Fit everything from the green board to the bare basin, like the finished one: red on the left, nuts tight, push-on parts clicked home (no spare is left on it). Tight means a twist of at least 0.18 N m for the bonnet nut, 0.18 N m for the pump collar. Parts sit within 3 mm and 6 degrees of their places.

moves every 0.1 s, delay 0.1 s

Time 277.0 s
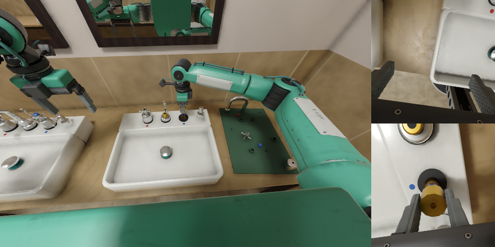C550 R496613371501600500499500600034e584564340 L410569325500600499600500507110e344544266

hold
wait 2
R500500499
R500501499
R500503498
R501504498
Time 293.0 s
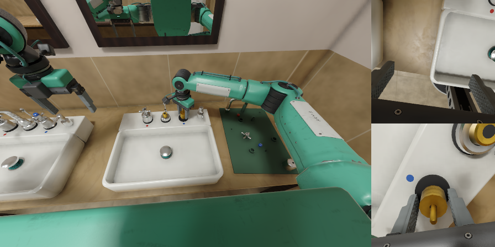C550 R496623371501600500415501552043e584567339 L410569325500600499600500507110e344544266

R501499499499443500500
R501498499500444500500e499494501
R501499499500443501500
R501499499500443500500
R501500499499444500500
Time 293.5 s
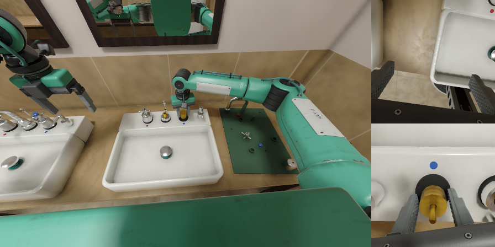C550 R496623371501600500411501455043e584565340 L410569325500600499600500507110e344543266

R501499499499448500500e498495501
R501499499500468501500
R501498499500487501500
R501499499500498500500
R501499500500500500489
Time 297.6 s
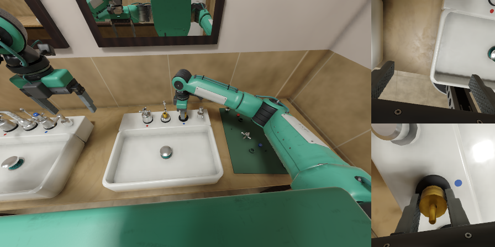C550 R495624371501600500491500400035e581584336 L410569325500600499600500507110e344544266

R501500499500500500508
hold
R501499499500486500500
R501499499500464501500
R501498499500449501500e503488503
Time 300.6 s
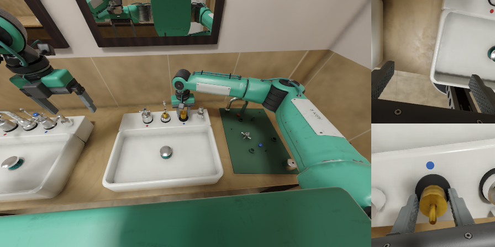C550 R496624371501600500406501467043e584565340 L410569325500600499600500507110e344544266

R501499499
R501499499500500500488
hold
hold
R501499499500515500500
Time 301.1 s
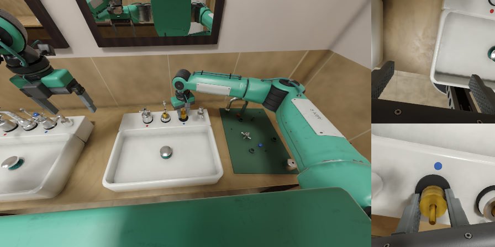C550 R496624371500600500409500458034e584565340 L410569325500600499600500507110e344544266

R501499499500536500500e499501500
R501499499501551500500
R501499499501555500500
R501499499501556500500
R501499499500557500500e498504500
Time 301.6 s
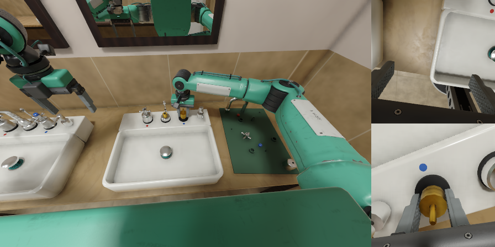C550 R495624371500600500404500529035e584567339 L410569325500600499600500507110e344544266

R501499499500557500500
R501499499500557500500
R501499499501556500500
R501499499501556500500e498503500
R501499499500556500500
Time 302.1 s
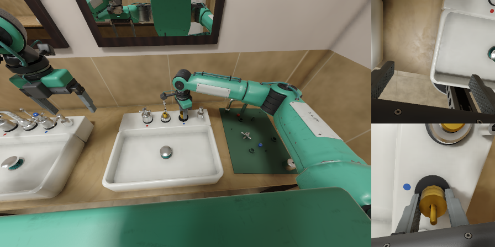C550 R495624371500600500474500597035e584569339 L410569325500600499600500507110e344544266

R501500499500557500500
R501500499501556500500
R501500499501556500500e499506499
R501500499501556500500
R501500499501557500500
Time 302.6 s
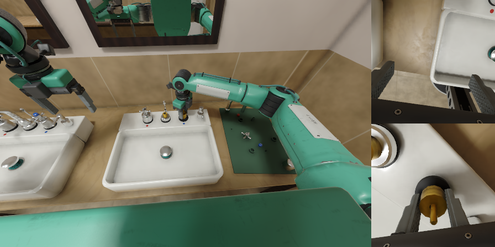C550 R495624371500600500568500573035e584572339 L410569325500600499600500507110e344544266

R501500499501556500500
R501500499501555499500e497506499
R501500499501542499500
R501500499500521499500
hold
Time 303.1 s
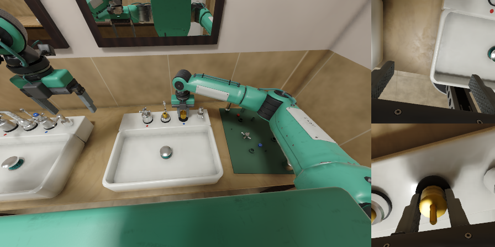C550 R495624371500600500600500494035e583576338 L410569325500600499600500507110e344544266

hold
R501500499500504500504
R501500499500507500500
R501500499500509500500
R501500499500510500500
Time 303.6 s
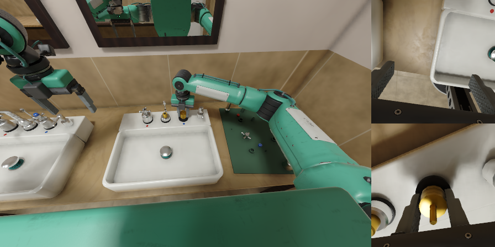C550 R495624371500600500599500486034e583576338 L410569325500600499600500507110e344544266

R501500499500510500500
R501500499500509499500
R501500499500509499500
R501500499500510499500
R501500499500510499500
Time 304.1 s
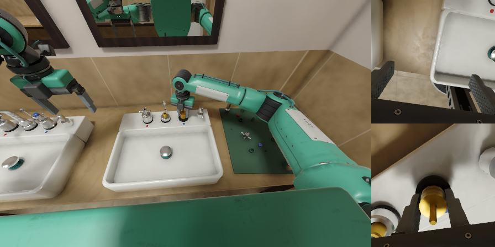C550 R495624371500600500595500469034e583577338 L410569325500600499600500507110e344544266

R501500499501510499500
R501500499501510499500
R501500499500510499500
R501500499500508500500e499498501
R501500499500505500500
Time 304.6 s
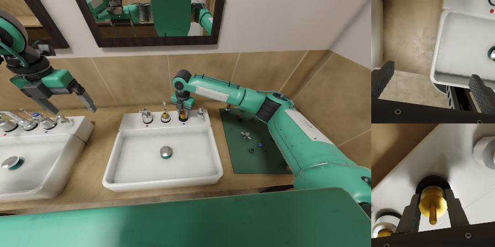C550 R495624371500600500589500454034e583578338 L410569325500600499600500507110e344544266

R501500499500504500500
R501499499500499500500
hold
hold
hold
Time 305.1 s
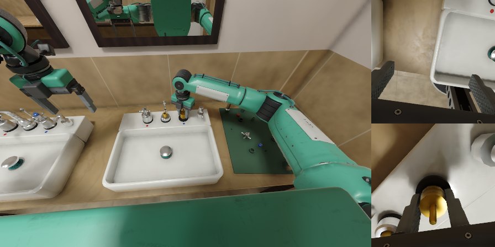C550 R495624371500600500588500452034e583577338 L410569325500600499600500507110e344544266

hold
R501499499500499500516
hold
hold
hold
R501494499
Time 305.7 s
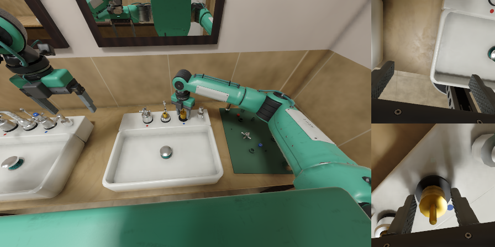C550 R495624371500600500588500453050e583577338 L410569325500600499600500507110e344544266

R501485499
R501471499
R501456499
R506449497e503474504
R517451492e514465502
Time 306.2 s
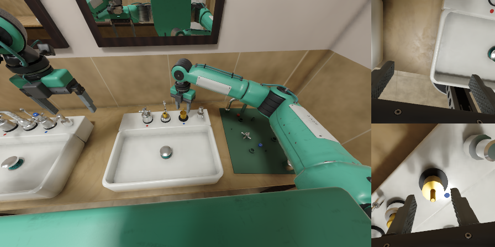C550 R496608370500600500588500453050e583569339 L410569325500600499600500507110e344544266

R531465486500498500500e530472496
R544487480500494500500e544489488
R551506476499492500515
R553512476499492500500
R551514476500493500500
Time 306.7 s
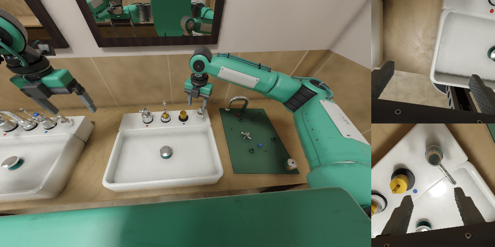C550 R518602361500600500592500462065e605564332 L410569325500600499600500507110e344544266

R551514476500493500500
R552514476499494500500
R552514476499494500500
R552514476500494500500
R552514476500493500500e543498458
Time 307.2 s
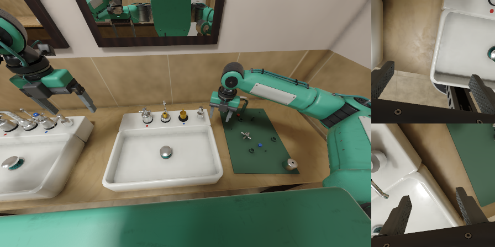C550 R544609349499600500596501473065e630568314 L410569325500600499600500507110e344544266

R552514476500493499500e540495456
R552514476499493499500
R551513476499494500500
R551513476500494500500
R551513476500494500500
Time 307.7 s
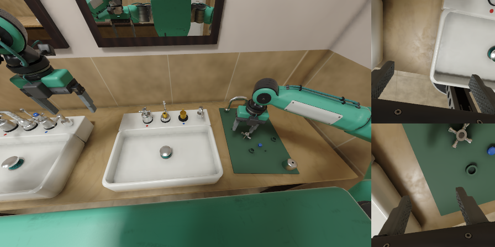C550 R571617338500600500599500485065e651564288 L410569325500600499600500507110e344544266

R551514476500494500500
R551514476500493500500
R550513476500493499500
R551513476500494499500
R551513476500494500500
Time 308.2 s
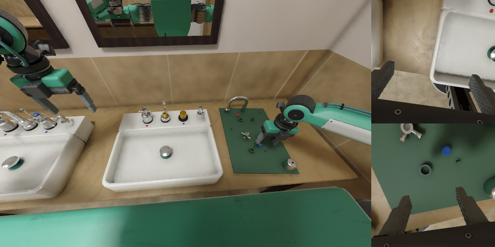C550 R597625326500600500600500496065e661556258 L410569325500600499600500507110e344544267

R552513476500494500500
R552513476500493499500
R549514477500493499500e499483461
R544514479500494500500
R533515484500496500500
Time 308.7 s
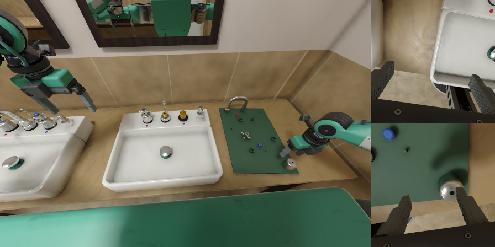C550 R623632315500600500600500508065e661545235 L410569326500600499600500507110e344544267

R517515491
R505511497
hold
hold
hold
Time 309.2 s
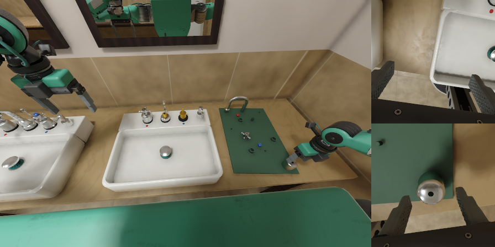C550 R628637313500600500600500510065e661544234 L410569326500600499600500507110e344544267

R500499499
hold
R499500500
R498500500
hold
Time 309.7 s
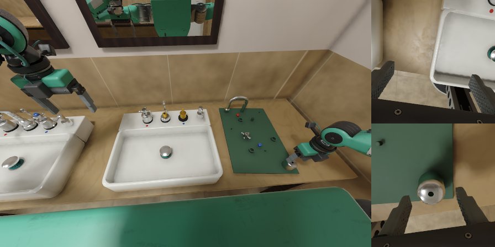C550 R627637313500600500600500510065e661544234 L410569326500600499600500507110e343544267

hold
hold
R499505498
R498512497500501500500
R498519497
R499522498
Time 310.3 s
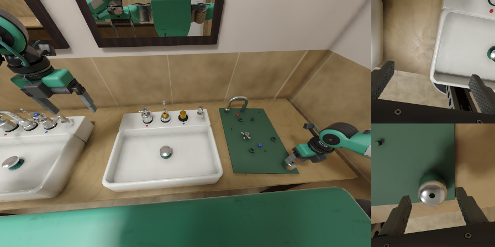C550 R627641312500600500600500509065e661545236 L410569326500600499600500507110e344544267

R500519498
R500514498
R500506499
hold
hold
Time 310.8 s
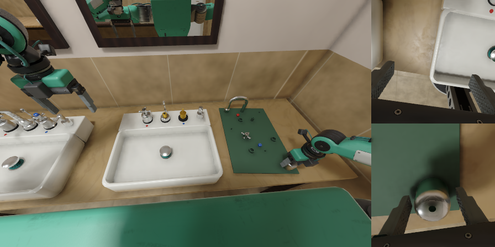C550 R627648312500600500600500509065e662546239 L410569326500600499600500507110e343544267

R499499499500500499460
R499500499500500499460
R500500499500500500460
R500500500500500500490
R500496500500500500490
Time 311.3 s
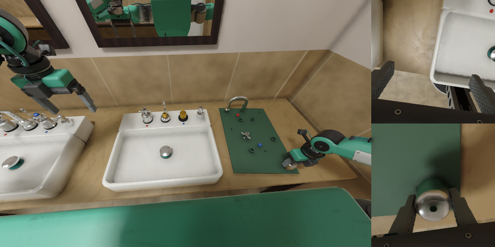C550 R627648312500600500600500509047e662546239 L410569326500600499600500507110e344544267

R500489500500500500490
R500484499
R499484499
R499488498
R499493499
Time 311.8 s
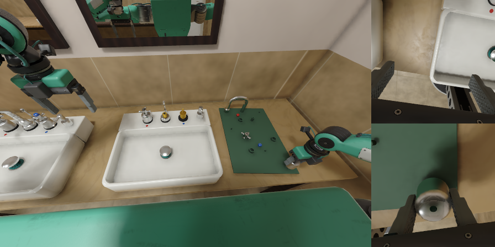C550 R627643312500600500600500509047e661544237 L410569326500600499600500507110e344544267

hold
R500499500
hold
R496496500
R490489503
R479482509
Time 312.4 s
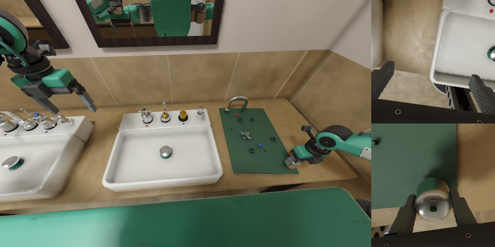C550 R626641312500600500600500509047e661545237 L410569326500600499600500507110e343544267

R465478516
R454477520
R449478523
R449479523
R449480522
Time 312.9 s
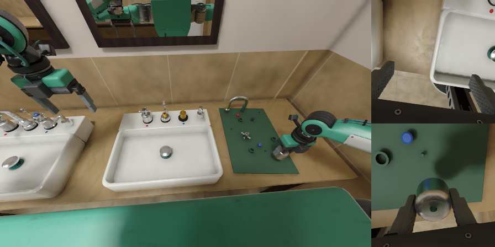C550 R606631322501600500600499509047e661554253 L410569326500600499600500507110e344544267

R449480522
R449481523e487519556
R448481523e482514559
R448480523
R449481522500500501500
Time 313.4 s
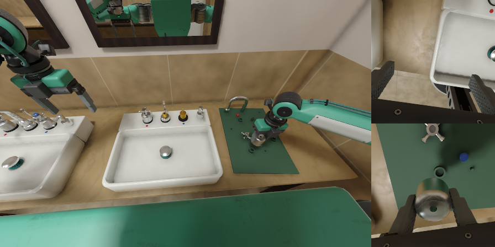C550 R579621334501600500600499509047e653563283 L410569325500600499600500507110e344544267

R449481522
R449480522
R449480522
R449481522
R449481523e456497547
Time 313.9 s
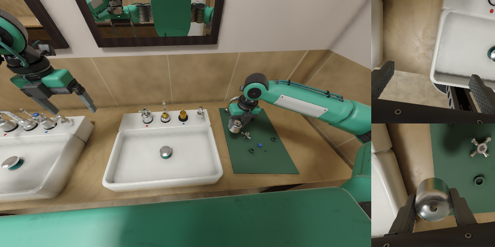C550 R552611345500600499600500509047e635567310 L410569325500600499600500507110e344544266

R449481523501500500500
R450480522
R450480522
R450480522
R449482522
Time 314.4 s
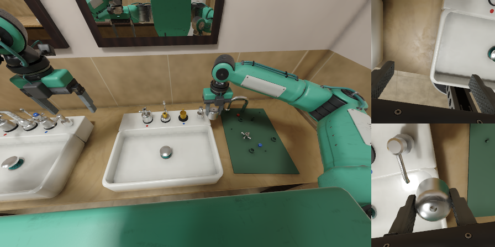C550 R526601357501600500600499509047e610563330 L410569325500600499600500507110e344544266

R449485522e448488525
R449493523
R451505523
R462520517
R479535510
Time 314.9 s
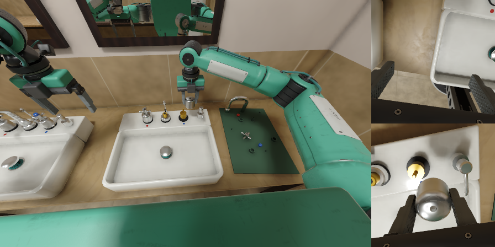C550 R499598369501600499600499509047e585561340 L410569325500600499600500507110e344544266

R493538504
R501530500
R502515499
R502506499
hold
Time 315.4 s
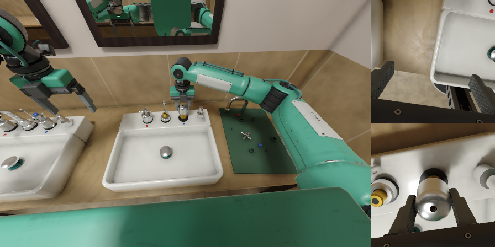C550 R495612371500600500600500509047e583568339 L410569325500600499600500507110e344544266

hold
hold
hold
hold
R502498498
hold
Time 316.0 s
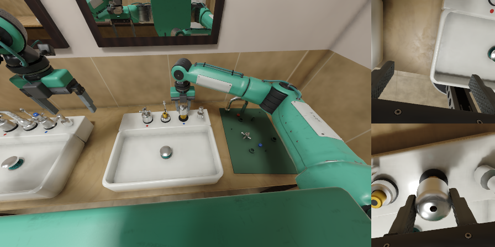C550 R496613371500600500600500509047e583568339 L410569325500600499600500507110e344544266

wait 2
R501500499
R501501499
R501503499
R502504499
R502505499
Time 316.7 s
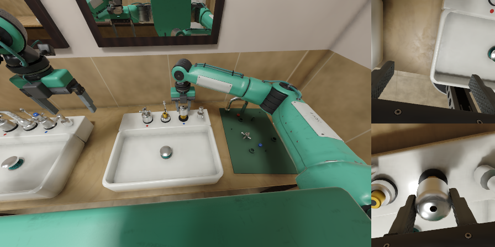C550 R496614371500600500600500509047e584569339 L410569325500600499600500507110e344544266

R501505499
R501505499
R501505499
R501505499
R501505499
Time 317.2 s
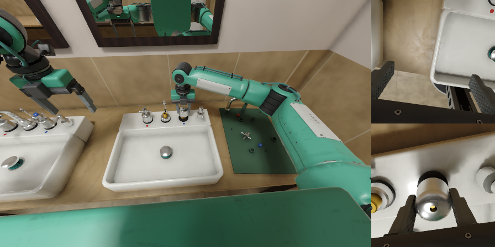C550 R496617371500600500600500509047e584571339 L410569325500600499600500507110e344544266

R501505499e499500500
R501505499
R501504499
R501505498
R501505499
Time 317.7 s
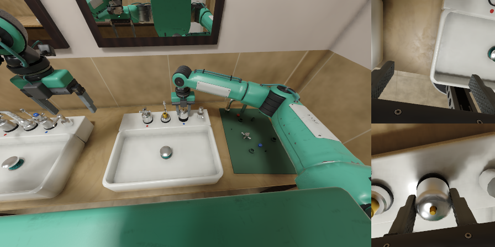C550 R496620371500600500600500509047e584572339 L410569325500600499600500507110e344544266

R502505499
R502504499
R501505499
R501504499
hold
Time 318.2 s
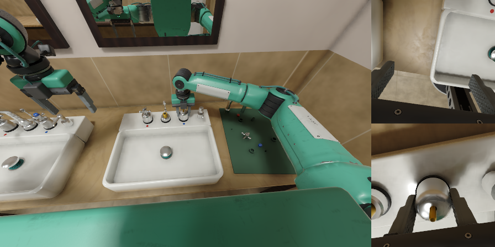C550 R496623371500600500600500509047e584573338 L410569325500600499600500507110e344544266

hold
R501499499
hold
hold
hold
R501499499500500500516
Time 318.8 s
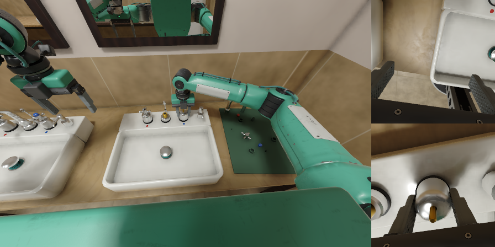C550 R496623371500600500600500509047e584573338 L410569325500600499600500507110e344544266

hold
hold
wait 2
R501493499
R501485499
R501470499
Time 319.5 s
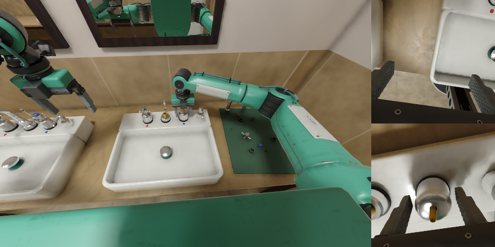C550 R496621371500600500600500509063e583572339 L410569325500600499600500507110e344544266

R502456498
R509450497
R519452496500500500475e513475500
R532471493500495500500
R544492491500489500500
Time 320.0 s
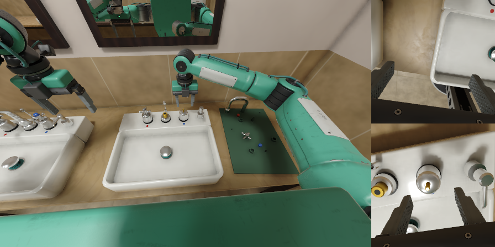C550 R501600370501600500600499509040e590561339 L410569325500600499600500507110e344544266

R552508490500487501500
R554513490500488500500
R553514489499489500500
R553515488499489500500
R553515489500490500500e545504471
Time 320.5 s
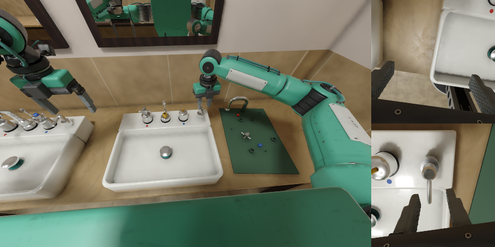C550 R527605365500600500595500530038e614566327 L410569325500600499600500507110e344544266

R554515489500490499500e543502469
R554514489500489499500e541501467
R553514489500489500500e537502466
R553514489500490500500e534500465
R553515489500490500500
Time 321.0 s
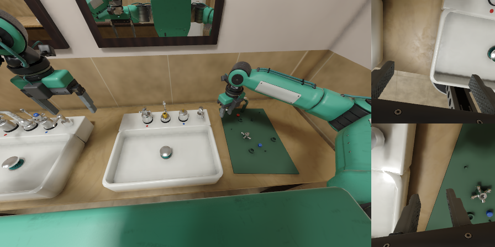C550 R554613360500600501588500548038e636566309 L410569325500600499600500507110e344544266

R553515489500489500500
R552515489500489500500
R550519490500489499500
R545525491500490499500
R531532494
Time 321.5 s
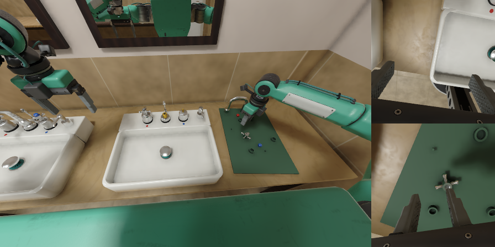C550 R581622356500600500576500565038e650566289 L410569325500600499600500507110e343544266

R516538496500498500500
R505533498
R501522499
R500510499
hold
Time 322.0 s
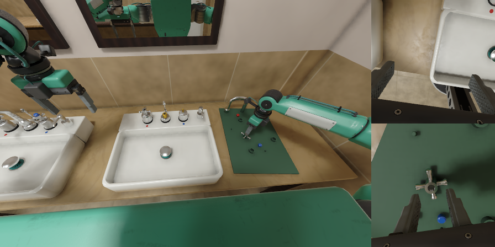C550 R587638355500600500574500567038e651569286 L410569325500600499600500507110e344544266

hold
hold
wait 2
R499499500
R498499500
hold
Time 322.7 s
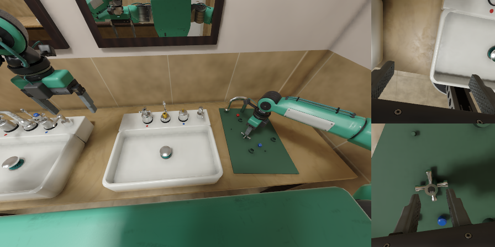C550 R587638355500600500574500567038e651569287 L410569325500600499600500507110e344544266

R499499499
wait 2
R500504499e498499504
R499509499
R499514499
R499517498
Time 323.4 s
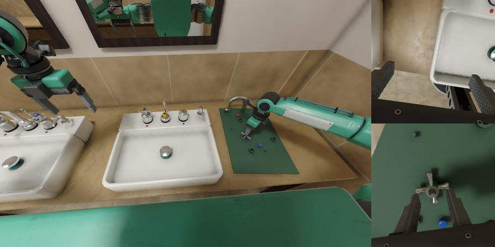C550 R586640355500600500574500567038e650569288 L410569325500600499600500507110e344544266

R500514499
R500508499500500499500
R500504499
hold
hold
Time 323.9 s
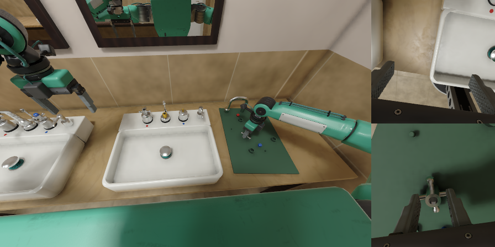C550 R586646355501600500574500567038e649571288 L410569325500600499600500507110e344544266

R500499499500500500462
hold
hold
hold
R500498499
R500492499
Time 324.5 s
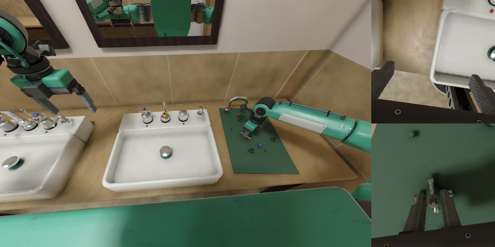C550 R586646355501600500574500567021e649571288 L410569325500600499600500507110e344544266

R500485499
R500483499
R500486499
R500491499
hold
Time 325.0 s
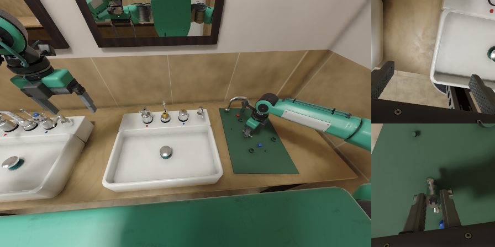C550 R586640355501600500574500567021e650569288 L410569325500600499600500507110e344544266

hold
hold
R499491500
R497481500
R490466501
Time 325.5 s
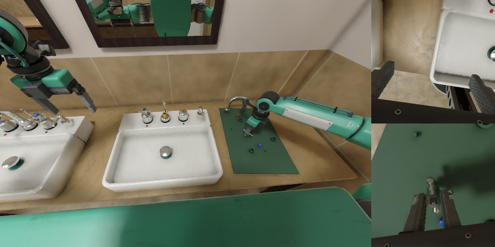C550 R586636355501600500574500567021e650568288 L410569325500600499600500507110e344544266

R483457502
R473456504e490490521
R465460506500502501500
R459466508500509501500
R456472508500514500500
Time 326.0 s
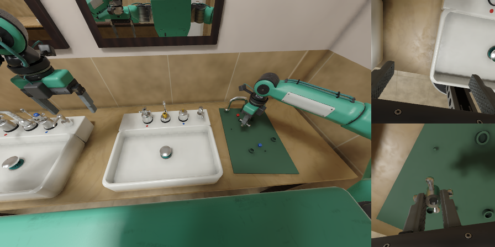C550 R572616357500600500577500563021e644565299 L410569325500600499600500507110e344544266

R452476508500515500500
R450479508500513500500
R449481508500511500500
R449481509500511500500e462495537
R449481509500511501500
